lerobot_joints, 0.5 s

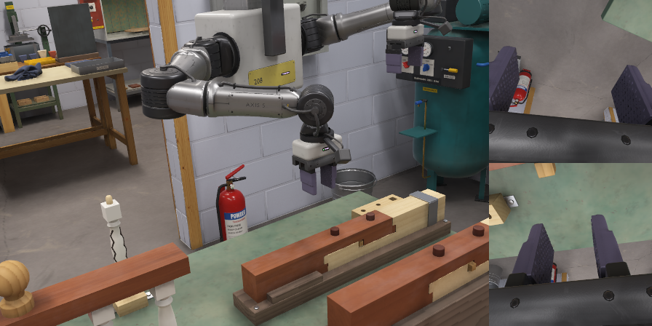R joints 90 56 -95 93 90 -84 48, 553 -357 171, 0 0 -100, -20 -98 0, 40. L joints 105 29 -88 101 105 -97 74, 491 87 340, 0 0 -100, 0 -100 0, 94. Torso joints 382. Base. Camera 1194 -1134 609, -70 62 -35, 69 72 -8
{"right_j1.pos": 89.5, "right_j2.pos": 56.1, "right_j3.pos": -95.1, "right_j4.pos": 93.0, "right_j5.pos": 89.5, "right_j6.pos": -84.4, "right_j7.pos": 48.5, "right_grip.pos": 43, "left_j1.pos": 104.9, "left_j2.pos": 28.9, "left_j3.pos": -87.8, "left_j4.pos": 101.5, "left_j5.pos": 104.8, "left_j6.pos": -96.5, "left_j7.pos": 73.7, "left_grip.pos": 100, "t1.pos": 381.7, "forward.pos": 0.0, "left.pos": 0.0, "turn_left.pos": 0.0}

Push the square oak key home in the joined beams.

{"right_j1.pos": 81.8, "right_j2.pos": 51.3, "right_j3.pos": -99.6, "right_j4.pos": 90.1, "right_j5.pos": 84.7, "right_j6.pos": -74.0, "right_j7.pos": 51.4, "right_grip.pos": 0, "left_j1.pos": 105.0, "left_j2.pos": 28.8, "left_j3.pos": -87.7, "left_j4.pos": 101.3, "left_j5.pos": 104.9, "left_j6.pos": -96.6, "left_j7.pos": 73.6, "left_grip.pos": 100, "t1.pos": 379.9, "forward.pos": 0.0, "left.pos": 0.0, "turn_left.pos": 0.0}
